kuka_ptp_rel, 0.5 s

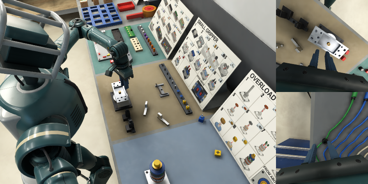R joints 95 76 -118 50 -74 74 -137, 389 -678 47, -1 0 -100, 94 33 -1, 35. L joints 83 65 -86 128 -94 90 -96, 354 243 110, 0 1 -100, -35 94 1, 20. Torso joints 410. Base. Camera 225 -674 938, 15 71 -69, 96 -27 -7

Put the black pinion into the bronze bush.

R: PTP_REL {A1 -0.78, A2 -0.47, A3 -0.07, A4 -0.86, A5 0.72, A6 -0.45, A7 -0.53}
L: PTP_REL {A1 0.00, A2 -0.05, A3 0.00, A4 -0.05, A5 0.00, A6 0.01, A7 0.00}
